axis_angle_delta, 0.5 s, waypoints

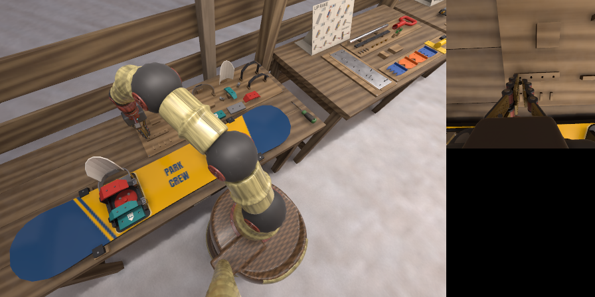R 702 174 59, 1 0 -100, -8 -100 0, 7. Base. Camera 32 155 867, 38 -28 -88, -59 -81 1

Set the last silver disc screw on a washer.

position: -14.1 -12.4 3.3; rotation: -0.02 -0.01 1.00 25.8; gripper: 0.0
base: 0.0 0.0 0.0
